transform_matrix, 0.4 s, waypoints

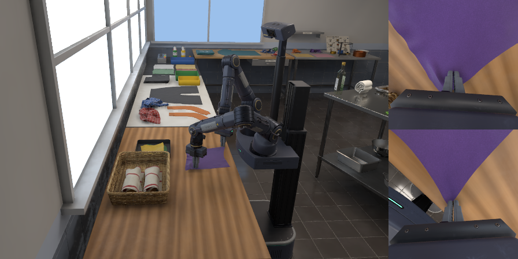R 270 -34 13, 0 1 -100, 81 -59 0, 3. L 467 233 13, 0 0 -100, -81 59 0, 3. Base. Camera 616 1813 905, -8 -92 -39, -100 8 2
right matrix: 0.591 0.807 0.000 0.270 0.807 -0.591 0.007 -0.034 0.006 -0.005 -1.000 0.013; gripper: 0.003
left matrix: -0.588 -0.809 0.000 0.467 -0.809 0.588 -0.002 0.233 0.001 -0.001 -1.000 0.013; gripper: 0.003
base: 0.000 0.000 0.000

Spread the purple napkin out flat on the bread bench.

right matrix: 0.591 0.806 -0.004 0.262 0.806 -0.591 0.002 -0.045 -0.001 -0.004 -1.000 0.012; gripper: 0.006
left matrix: -0.587 -0.810 -0.002 0.468 -0.810 0.587 -0.002 0.233 0.003 0.000 -1.000 0.009; gripper: 0.007
